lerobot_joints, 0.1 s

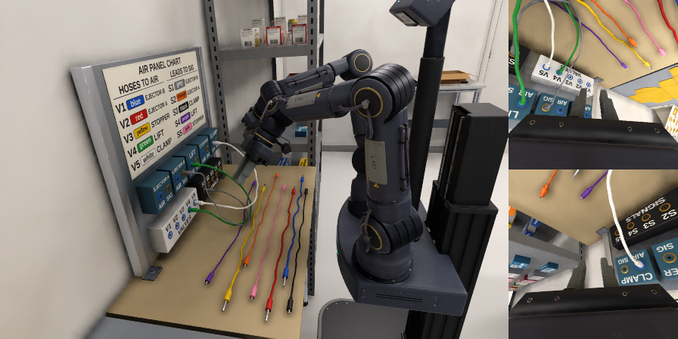R joints -27 14 -1 96 -59 68 81, 514 -211 1078, 52 -41 -75, 62 79 0, 26. L joints -53 16 -16 103 -54 69 90, 462 127 1059, 53 37 -76, -58 81 -1, 23. Torso joints 430. Base. Camera 212 873 1441, 24 -88 -42, -97 -23 -7
{"right_j1.pos": -27.2, "right_j2.pos": 14.2, "right_j3.pos": -1.0, "right_j4.pos": 95.9, "right_j5.pos": -59.4, "right_j6.pos": 68.4, "right_j7.pos": 81.0, "right_grip.pos": 23, "left_j1.pos": -53.0, "left_j2.pos": 16.0, "left_j3.pos": -16.4, "left_j4.pos": 102.5, "left_j5.pos": -54.1, "left_j6.pos": 69.4, "left_j7.pos": 90.5, "left_grip.pos": 21, "t1.pos": 430.4, "forward.pos": 0.0, "left.pos": 0.0, "turn_left.pos": 0.0}

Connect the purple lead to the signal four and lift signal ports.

{"right_j1.pos": -26.7, "right_j2.pos": 16.1, "right_j3.pos": 0.1, "right_j4.pos": 100.0, "right_j5.pos": -62.2, "right_j6.pos": 72.7, "right_j7.pos": 94.6, "right_grip.pos": 23, "left_j1.pos": -50.1, "left_j2.pos": 15.6, "left_j3.pos": -19.5, "left_j4.pos": 103.7, "left_j5.pos": -54.0, "left_j6.pos": 70.9, "left_j7.pos": 94.7, "left_grip.pos": 23, "t1.pos": 430.9, "forward.pos": -0.2, "left.pos": 0.0, "turn_left.pos": 0.0}
